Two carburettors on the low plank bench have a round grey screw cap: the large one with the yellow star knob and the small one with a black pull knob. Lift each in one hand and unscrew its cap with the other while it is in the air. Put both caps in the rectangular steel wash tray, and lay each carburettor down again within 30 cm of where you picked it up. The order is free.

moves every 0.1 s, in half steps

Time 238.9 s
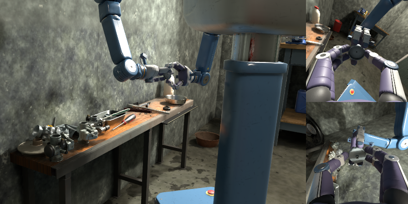C514 R519550580430488430492403525038t500471645i512526647m488527646e576479598 L516550577569513572569456442033t500526645i512476646m488475646e456468557

Rt500489500i500513500m500511500
Rt500493500i500509500m500508500
Ri500503500m500503500
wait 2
R506498501 L495498494
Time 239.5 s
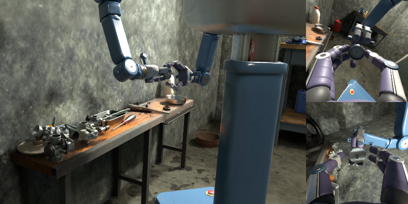C514 R519550580430488430492403525058t500462645i512537647m488537647e576479598 L516550577569513572569456442033t500526645i512476646m488475646e456468557

R516498511 L486498485
R526500520 L475506491496494508500
R531502527 L469520512489484519500
R532502528 L462536532480476533500
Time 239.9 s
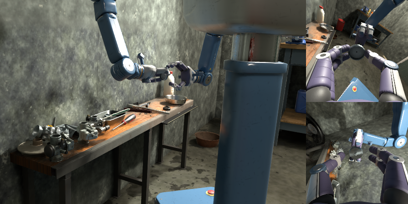C514 R523551584430488430492403525058t500462645i512537647m488537647e580480600 L512552577564519575574458447033t500526645i512476646m488475646e452467553

R531502524 L456548544473472544500
R522500516 L448556543468472547500
R512498506 L443556534465476550500t500480493i500517495m500517495
L434554523461478551500t500477491i500519494m500519494
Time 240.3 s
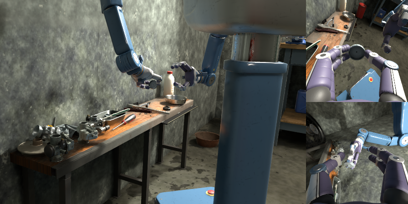C514 R528552588430488430492403525058t500462645i512537647m488537647e584482601 L501564586538552577592477470033t500526645i512476646m488475646e458458559

L429550517459478552500t500475490i500521493m500522493
L426542512460480549500t500473489i500522492m500522492
L420532511458480548500
L419522513459478545500
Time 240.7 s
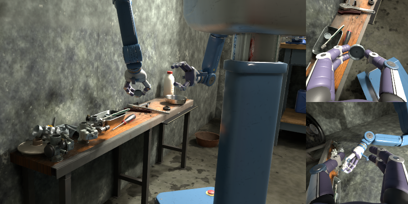C514 R528552588430488430492404525058t500462645i512537647m488537647e584482601 L484574589505580560599505486032t500526645i512476646m488476646e469449566

L424512516462474539500
L430504521469472535500
L440498527474470528500
L448494531480468520500
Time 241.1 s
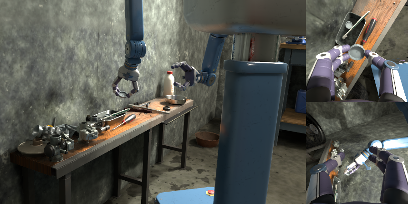C514 R528552588430488430492403525058t500462645i512537647m488537647e583482601 L470576593477589541597525499032t500526645i512476646m488476646e482443571

L456494532485466514500
L462498529490462510500
L467502526494462505500
L469508519496462501500
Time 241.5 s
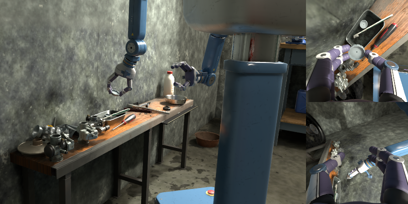C514 R528552588430488430492403525058t500462645i512537647m488537647e583482601 L459576600461589522591534524032t500526645i512476646m488476646e487443573

L471512512499460498500
L475518504499460496500
L479522499501460492500
L482528494502458486500
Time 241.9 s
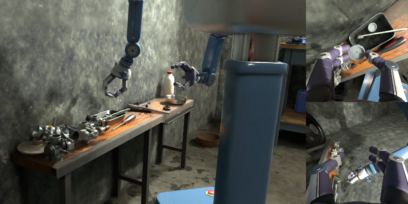C514 R528552588430488430492403525058t500462645i512537647m488537647e583482601 L454580604460591510582531548032t500526645i512476646m488476646e485448573

L487530493503458485500
L496532495505460481500
L504532502511462479500
L505528509514466479500
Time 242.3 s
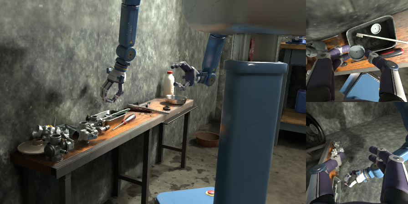C514 R528552588430488430492403525058t500462645i512537647m488537647e583482601 L453586605470595503570520568032t500526645i512476646m488476646e481454572

L504522512515472483500
L503514508513480487500
L503504500508490494500
hold
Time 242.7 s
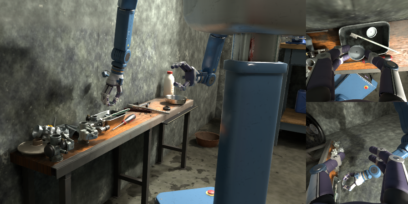C514 R528552588430488430492403525058t500462645i512537647m488537647e583482601 L453591609481598507558505581032t500526645i512476646m488476646e478458571

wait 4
R502496496
hold
R503498498
L503496490
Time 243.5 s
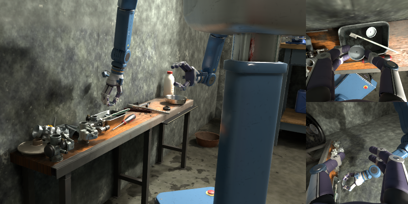C514 R528552588430488430492403525058t500462645i512537647m488537647e584482601 L453591609481598508558505581032t500526645i512476646m488476646e478458571

R502496496
L503498490
L503516490
L501536492
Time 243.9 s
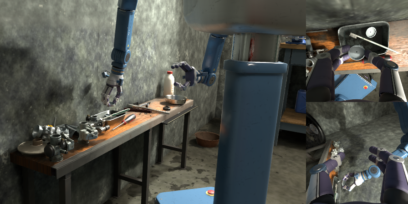C514 R528552588430488430492403525058t500462645i512537647m488537647e584482601 L453593610481598508558505581032t500526645i512476646m488476646e478460571

L501550492
L502552493501498502500
L504550492
L503544490
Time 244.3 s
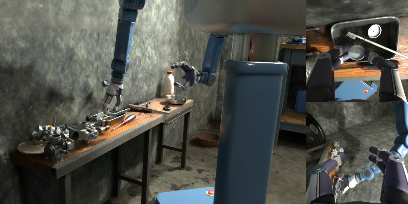C514 R528552589430488430492403525058t500462645i512537647m488537647e584482601 L453603610481598507558505582032t500526645i512476646m488476646e479472570

L503534490
L503524490
L501514492
L501508492
